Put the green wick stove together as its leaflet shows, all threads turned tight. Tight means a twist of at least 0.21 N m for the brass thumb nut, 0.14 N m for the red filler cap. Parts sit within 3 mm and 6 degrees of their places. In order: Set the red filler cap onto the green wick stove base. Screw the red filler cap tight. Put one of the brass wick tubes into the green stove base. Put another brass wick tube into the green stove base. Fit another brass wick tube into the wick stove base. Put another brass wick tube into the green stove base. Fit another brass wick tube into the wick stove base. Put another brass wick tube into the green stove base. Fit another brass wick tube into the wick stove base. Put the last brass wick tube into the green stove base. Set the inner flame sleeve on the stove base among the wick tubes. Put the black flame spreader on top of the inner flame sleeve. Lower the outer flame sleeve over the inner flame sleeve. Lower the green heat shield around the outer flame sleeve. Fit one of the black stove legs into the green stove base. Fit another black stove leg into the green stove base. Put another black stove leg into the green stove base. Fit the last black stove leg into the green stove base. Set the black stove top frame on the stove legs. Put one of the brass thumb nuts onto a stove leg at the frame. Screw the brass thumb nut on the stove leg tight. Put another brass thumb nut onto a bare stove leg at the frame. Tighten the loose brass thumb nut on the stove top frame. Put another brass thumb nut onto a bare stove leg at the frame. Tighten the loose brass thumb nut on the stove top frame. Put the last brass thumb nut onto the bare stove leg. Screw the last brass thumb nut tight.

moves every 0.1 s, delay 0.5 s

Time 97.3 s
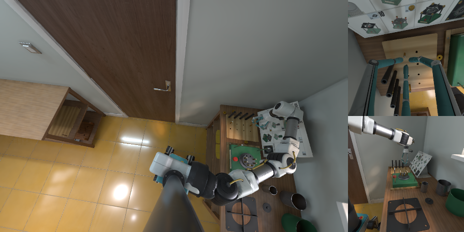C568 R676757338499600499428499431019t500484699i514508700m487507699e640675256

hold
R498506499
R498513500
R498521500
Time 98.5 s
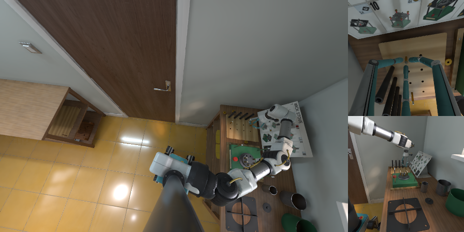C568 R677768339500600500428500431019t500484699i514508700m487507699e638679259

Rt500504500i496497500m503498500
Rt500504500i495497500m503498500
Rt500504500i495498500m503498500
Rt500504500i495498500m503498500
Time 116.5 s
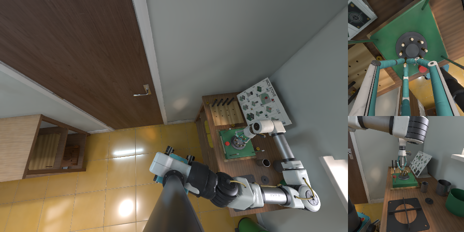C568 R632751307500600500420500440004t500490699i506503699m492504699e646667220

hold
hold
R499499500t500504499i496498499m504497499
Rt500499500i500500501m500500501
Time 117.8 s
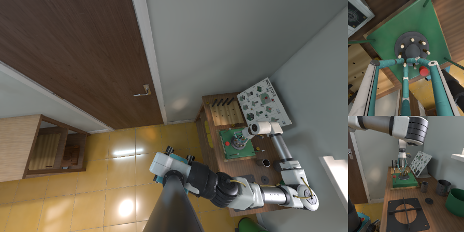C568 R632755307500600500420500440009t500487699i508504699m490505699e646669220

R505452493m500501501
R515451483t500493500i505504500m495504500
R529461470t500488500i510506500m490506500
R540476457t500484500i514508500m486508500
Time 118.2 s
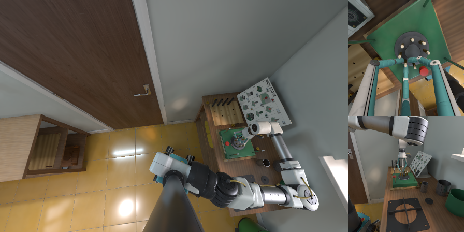C568 R632755306500600500420500440014t500486699i512506699m488506699e646669220

R548487450t500484500i515509500m485508500
R551494447t500484500i514508500m485508500
R552497447
R552499447
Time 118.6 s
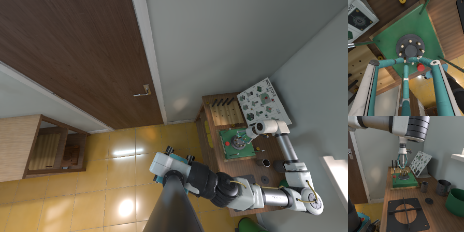C568 R635741304500600500420500440023t500482699i515509699m485509699e646662214

R552501447
R551506447
R550513448e489486477
R546522452e493493486
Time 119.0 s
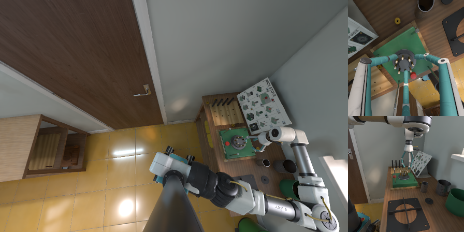C568 R649738291500600500420500440061t500462699i532518700m468518700e644654203

R540533459
R529538469
R517537481
R507527490
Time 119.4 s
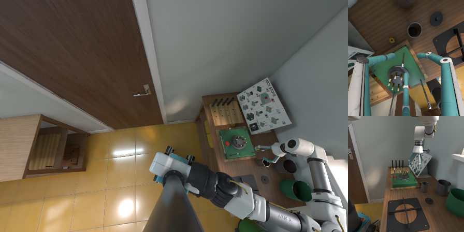C568 R666738275499600500420499440071t500458699i536521700m463521700e640645192

R502515496
hold
hold
R498499500
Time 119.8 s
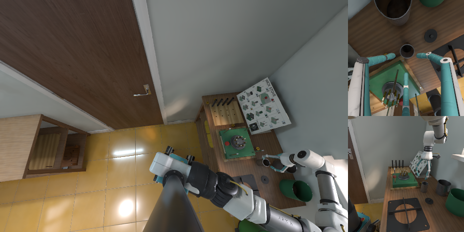C568 R680748261499600500420499440071t500458699i536521700m463521700e638644188

hold
hold
hold
R498498500
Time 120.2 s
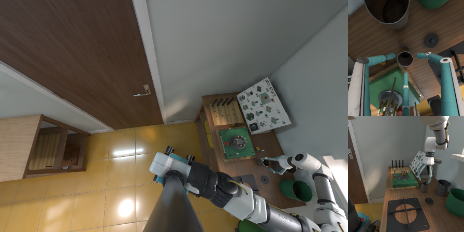C568 R682755259500600500420499440071t500458699i536521700m463521700e638645189

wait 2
R499505501
R499513502
R499520502
R499522501
R499521500
R499518499
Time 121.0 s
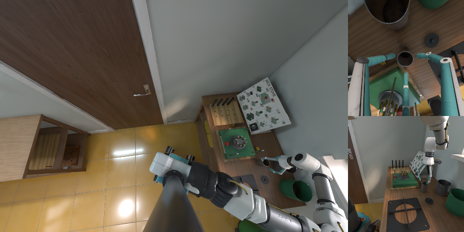C568 R682755259500600500420500440071t500458699i536521700m463521700e639645189

hold
R499505499
hold
R498499500t500503500i497499500m503499500
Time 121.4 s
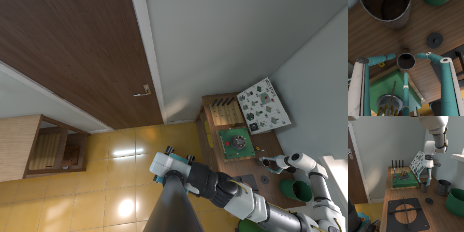C568 R682761260500600500420500440071t500458699i536521700m463521700e639647191

Rt500508500i493496500m507496500
Rt500512500i490494500m511494500
Rt500502500i497498500m503498500
Rt500507499i490494498m509494498
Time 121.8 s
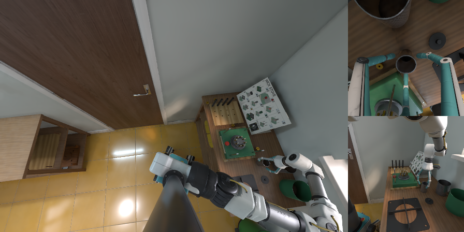C568 R682765259500600500420500440071t500458699i536521700m463521700e640649193

Rt500513497i483490495m516491495
R498497500t500517496i479488494m521488494
R498487500
R497475499500499500500
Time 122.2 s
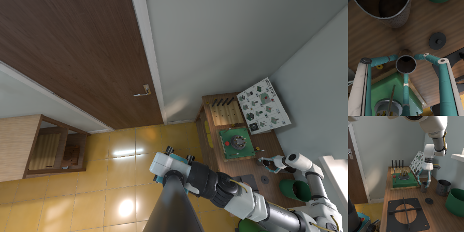C568 R682766260500600500420500440055t500466699i529517700m471517700e640649193

R492458499
R485444499
R472438500
R461439502500499500500
R449445505e486480480
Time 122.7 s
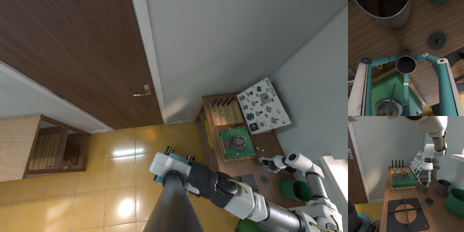C568 R682764260500600500420500440051t500468699i527516699m472516699e640648192

R442452510e488484484
R438461518500499501500e493493490
R437468526500498501500
R441476538
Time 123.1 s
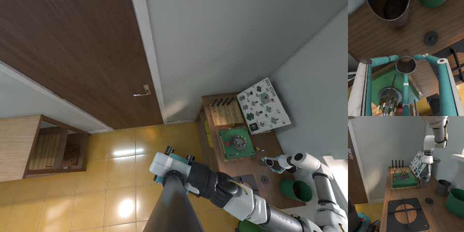C568 R677748260500600500421500439051t500468699i527516699m472516699e636640185

R446483548
R455489558500499501500
R463493564i479489494
R473496566500498500500
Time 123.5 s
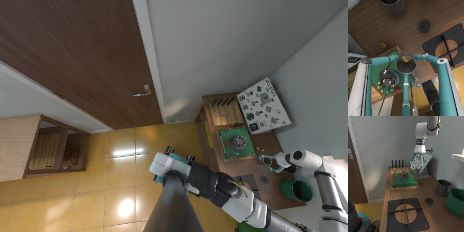C568 R659733263500600500421500438051t500468699i527516699m472516699e633636181

R481500564
R488506550
R492511532
R496509515
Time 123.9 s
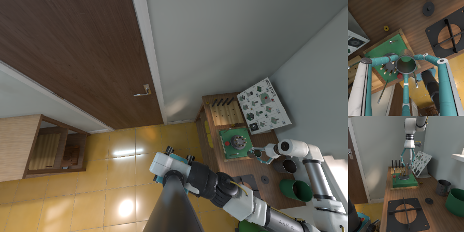C568 R645728276500600500422500437051t500468699i527516699m472516699e638642188

R497505505501500500500
hold
hold
hold
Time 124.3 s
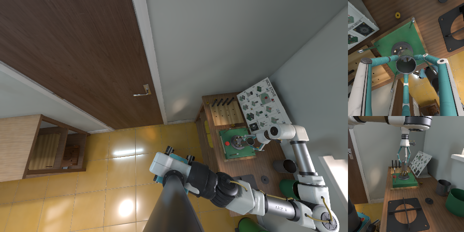C568 R637728295500600499423499436051t500468699i527516699m472516699e645657207

hold
hold
hold
R499499499
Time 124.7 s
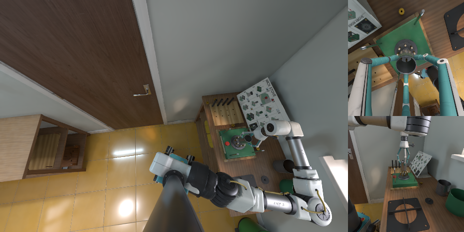C568 R637731299500600500423500436051t500468699i527516699m472516699e646660211

hold
Rt500514497m521489494
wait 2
R500506499
R500514498
R500522498
R500525498
R499521499
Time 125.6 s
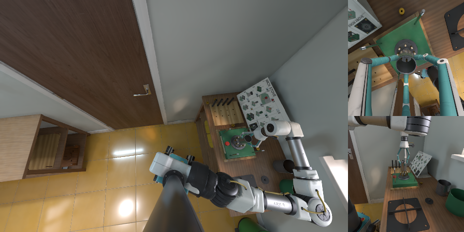C568 R637731299500600500424500436051t500468699i527516699m473516699e646660211

R499516500
R499512500
R498511500
R498508499
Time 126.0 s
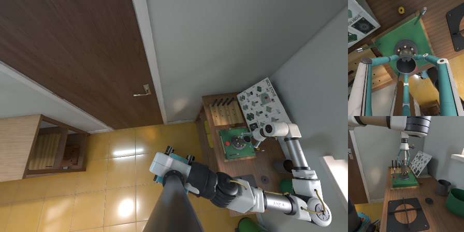C568 R637736299500600500423500436051t500468699i527516699m473516699e645660210

hold
hold
hold
Rt500511498i484492496m516491496
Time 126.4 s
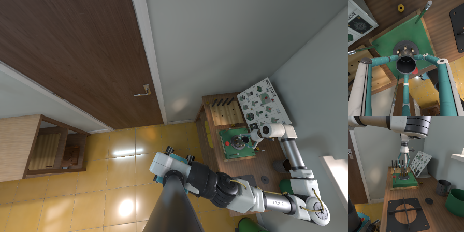C568 R637742299500600500424500436051t500468699i527516699m473516699e645662211

Rt500504499i494497499m505497499
Rt500499500i501500500m499500500
Rt500499500i501500500m499501500
Rt500498500i502501500m499501500
Rt500498500i502501500m499501500
Rt500494500i505503500m495503500
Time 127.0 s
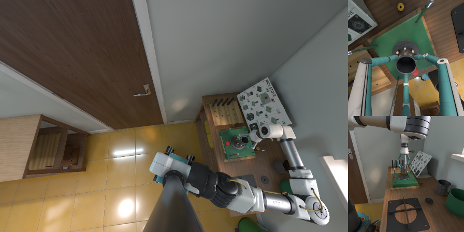C568 R637743299500600500424500436051t500468699i527516699m472516699e645662210

Ri505503500
Ri504502500
Rt500499501
R498497500t500499501
R498489500
